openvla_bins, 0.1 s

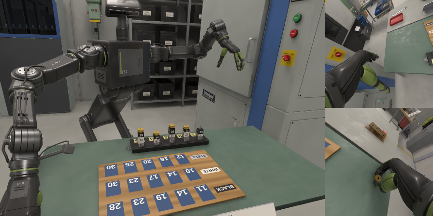R -315 303 492, -2 94 34, 27 34 -90, 18, tips 15 31 124, 24 63 125, 7 66 125, -9 40 61, -21 40 56. L 348 -218 1048, -3 94 34, -71 -26 65, 96, tips 15 12 123, 21 -106 124, 4 -106 125, -13 -107 122, -28 -104 102. Base. Camera 480, 3 -94 -34

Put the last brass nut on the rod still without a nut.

129 123 127 128 128 128 10 128 128 128 128 128 128 128 128 128 128 128 128 128 128 128 128 128 128 128 128 128 255 128 128 128 128 128 128 128 128 128 128 128 128 128 128 128 128 128 128
